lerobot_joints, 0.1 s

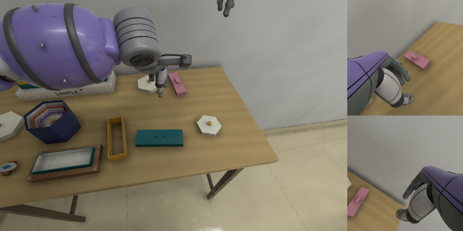R joints 133 46 -81 86 -105 82 -140, 618 -222 1153, 1 0 -100, 100 0 1, 15, tips 15 26 124, 15 67 125, 6 44 74, -10 40 66. L joints 116 23 -89 107 53 -80 74, 525 -33 976, 0 0 -100, -97 23 0, 27, tips 14 -26 125, 24 -68 126, 7 -68 126, -10 -40 66. Torso joints 410. Base. Camera 168 -12 1284, 62 -10 -78, -16 -99 0
{"right_j1.pos": 133.4, "right_j2.pos": 46.2, "right_j3.pos": -81.0, "right_j4.pos": 86.4, "right_j5.pos": -104.7, "right_j6.pos": 82.3, "right_j7.pos": -140.2, "right_grip.pos": 15, "right_thumb_x.pos": 14.7, "right_thumb_y.pos": 25.7, "right_thumb_z.pos": 124.3, "right_index_x.pos": 15.2, "right_index_y.pos": 67.3, "right_index_z.pos": 125.3, "right_middle_x.pos": 6.4, "right_middle_y.pos": 43.5, "right_middle_z.pos": 74.0, "right_ring_x.pos": -9.9, "right_ring_y.pos": 40.2, "right_ring_z.pos": 66.1, "left_j1.pos": 116.3, "left_j2.pos": 23.2, "left_j3.pos": -88.6, "left_j4.pos": 107.5, "left_j5.pos": 53.2, "left_j6.pos": -79.9, "left_j7.pos": 74.0, "left_grip.pos": 28, "left_thumb_x.pos": 14.5, "left_thumb_y.pos": -25.7, "left_thumb_z.pos": 124.7, "left_index_x.pos": 24.2, "left_index_y.pos": -68.0, "left_index_z.pos": 125.7, "left_middle_x.pos": 6.6, "left_middle_y.pos": -68.1, "left_middle_z.pos": 125.7, "left_ring_x.pos": -10.0, "left_ring_y.pos": -40.0, "left_ring_z.pos": 65.9, "t1.pos": 410.1, "forward.pos": 0.0, "left.pos": 0.0, "turn_left.pos": 0.0}

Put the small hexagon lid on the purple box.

{"right_j1.pos": 133.5, "right_j2.pos": 46.2, "right_j3.pos": -81.0, "right_j4.pos": 86.4, "right_j5.pos": -104.7, "right_j6.pos": 82.3, "right_j7.pos": -140.2, "right_grip.pos": 15, "right_thumb_x.pos": 14.8, "right_thumb_y.pos": 25.6, "right_thumb_z.pos": 124.3, "right_index_x.pos": 15.2, "right_index_y.pos": 67.4, "right_index_z.pos": 125.3, "right_middle_x.pos": 6.3, "right_middle_y.pos": 43.5, "right_middle_z.pos": 74.1, "right_ring_x.pos": -9.9, "right_ring_y.pos": 40.2, "right_ring_z.pos": 66.2, "left_j1.pos": 116.2, "left_j2.pos": 19.9, "left_j3.pos": -88.5, "left_j4.pos": 107.8, "left_j5.pos": 54.2, "left_j6.pos": -77.0, "left_j7.pos": 69.4, "left_grip.pos": 28, "left_thumb_x.pos": 14.6, "left_thumb_y.pos": -25.7, "left_thumb_z.pos": 124.6, "left_index_x.pos": 24.2, "left_index_y.pos": -68.1, "left_index_z.pos": 125.7, "left_middle_x.pos": 6.6, "left_middle_y.pos": -68.1, "left_middle_z.pos": 125.7, "left_ring_x.pos": -10.0, "left_ring_y.pos": -40.0, "left_ring_z.pos": 65.1, "t1.pos": 409.9, "forward.pos": 0.0, "left.pos": 0.2, "turn_left.pos": 0.0}
